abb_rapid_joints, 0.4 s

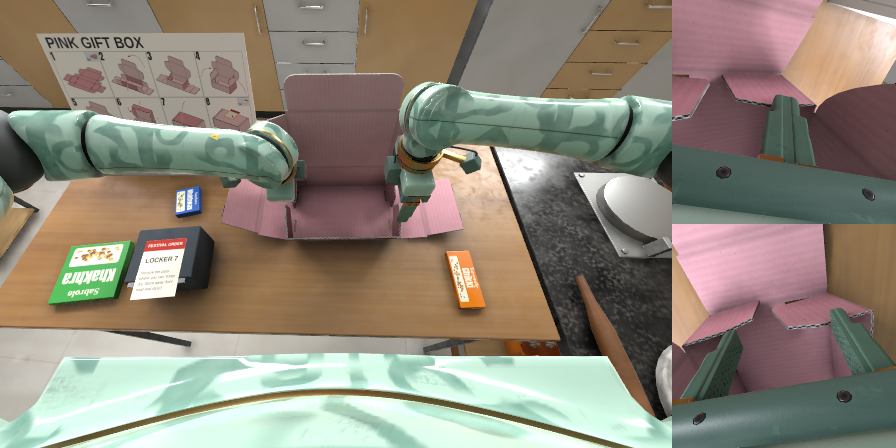R joints 86 35 -93 108 105 -99 13, 453 -131 894, 6 1 -100, -100 -3 -6, 78. L joints 86 30 -102 110 69 -91 28, 513 100 883, 51 1 -86, 86 2 51, 0. Torso joints 318. Base. Head 0 60. Camera 139 0 1337, 50 0 -87, 0 -100 0
T_ROB_R: MoveAbsJ [85.6,35.4,-92.7,108.1,104.9,-99.4,12.8], vmax, fine, tool0;
T_ROB_R: g_MoveTo 78.2;
T_ROB_L: MoveAbsJ [86.0,30.0,-101.8,110.3,69.1,-90.5,28.4], vmax, fine, tool0;
T_ROB_L: g_MoveTo 0.0;
Set_torso [317.9];
Set_base [0.0,0.0,0.0];
Set_head [-0.1,60.3];

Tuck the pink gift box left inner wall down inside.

T_ROB_R: MoveAbsJ [84.6,32.3,-91.7,98.4,107.8,-99.3,5.8], vmax, fine, tool0;
T_ROB_R: g_MoveTo 78.0;
T_ROB_L: MoveAbsJ [85.7,29.9,-102.0,109.9,69.4,-90.2,28.1], vmax, fine, tool0;
T_ROB_L: g_MoveTo 0.2;
Set_base [-0.1,0.0,0.0];
Set_head [-0.2,60.2];
